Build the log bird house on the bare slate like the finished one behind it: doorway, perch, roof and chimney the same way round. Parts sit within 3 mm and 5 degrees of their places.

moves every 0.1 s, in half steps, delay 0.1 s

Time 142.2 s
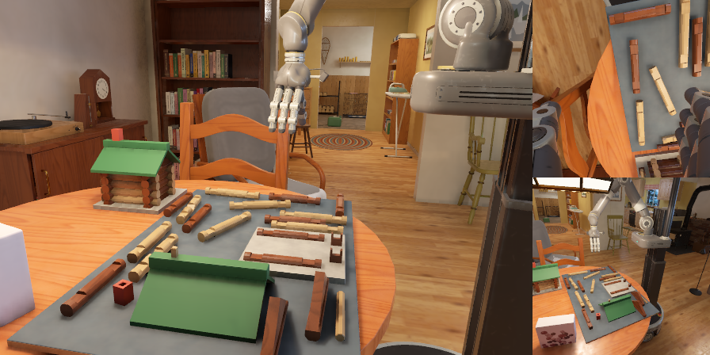C515 R519539544500600500460500409152t500408676i530590678m500590678r470590678e570394506

hold
R501500501
B500500502
R504500502 B501500504
R504500502500502500500 B501500506
R505500503 B501500508
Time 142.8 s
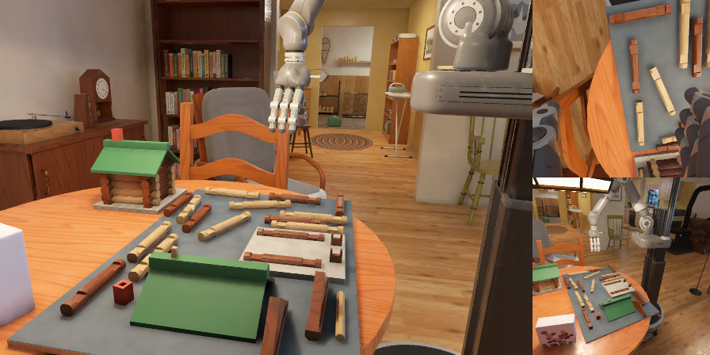C515 R519539543500600500460500408152t500408676i530590678m500590678r470590678e569394506

R511500506500502500500 B502500510
R514498509500502500500 B502500511
R513500512500504500500 B502500512
R518500514500506500500 B502500514
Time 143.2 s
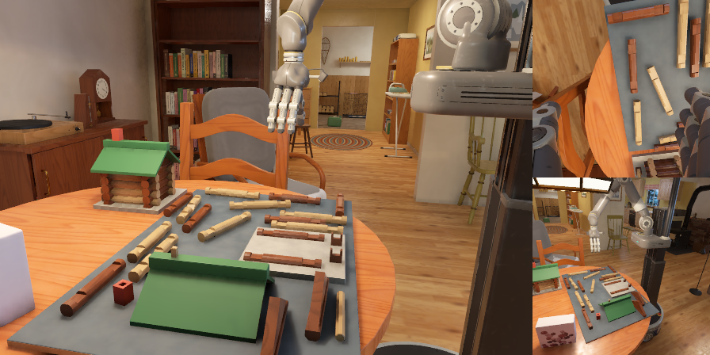C515 R518539542500600500461500408152t500408676i530590678m500590678r470590678e569394505

R519500515 B503500516
R520500517500504500500 B503500517
R523500520500506500500 B503500518
R527500521500508500500 B504500519
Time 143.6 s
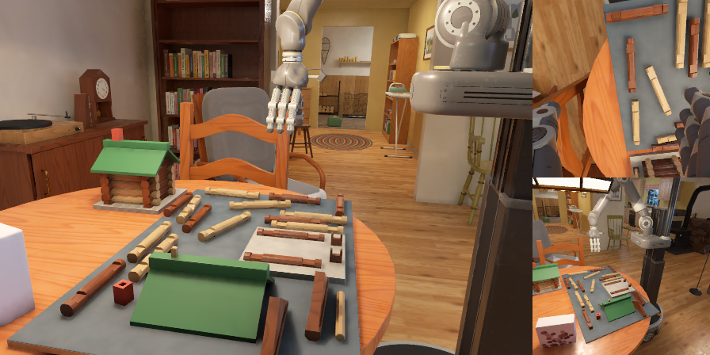C515 R517539541500600500462500407152t500408676i530590678m500590678r470590678e567394504

R528500523500508500500 B504500520
R527500524500508500500 B504500521
R528500526500508500500 B504500522
R530500527501508499500 B504500523
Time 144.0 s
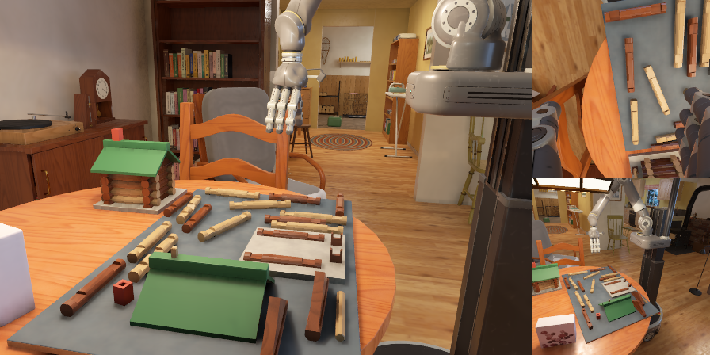C515 R516539540500600500462500407152t500408676i530590678m500590678r470590678e566393503

R531500529501508499500 B504500523
R534498529500508500500 B504500523
R534498529500508500500 B504500523
R534500529500510500500 B504500524
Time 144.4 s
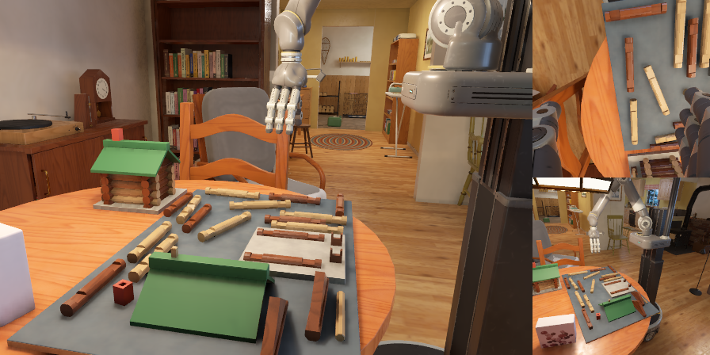C515 R516539540500600500463500407152t500408676i530590678m500590678r470590678e564393502

R534500529500510500500 B504500524
R533500532500510500500 B504500523
R533500532500508500500 B504500522
R534500529500508500500 B504500522
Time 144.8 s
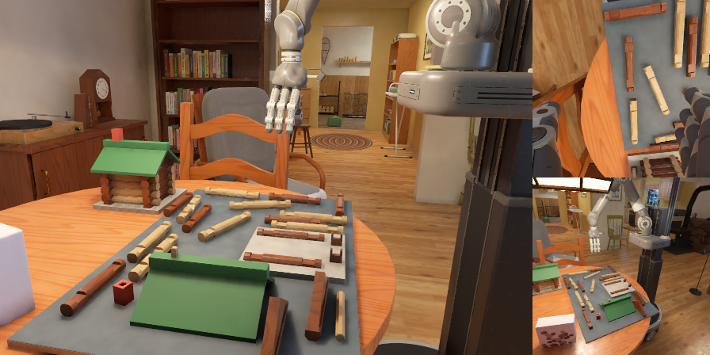C515 R516539540500600500463500407152t500408676i530590678m500590678r470590678e563392501

R532500527500510500500 B504500522
R531500529500510500500 B504500521
R529500530501508499500 B504500520
R530500527501508499500 B503500519
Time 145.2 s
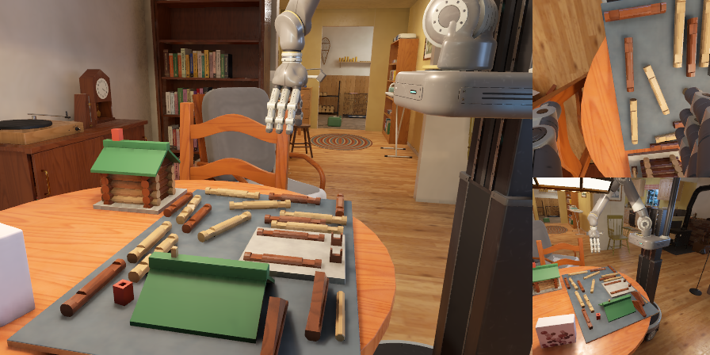C515 R516539540499600500463500407152t500408676i530590678m500590678r470590678e562392500

R528500526500508500500 B503500518
R527500524500508500500 B503500516
R524500524500506500500 B503500515
R521500521500506500500 B502500514
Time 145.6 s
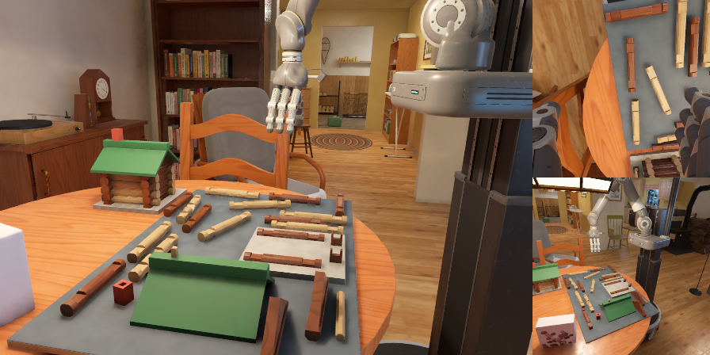C515 R517539541500600500462500407152t500408676i530590678m500590678r470590678e560392499

R522500518500506500500 B502500512
R520500517500506500500 B502500510
R517500517 B502500508
R512500513500504500500 B501500507
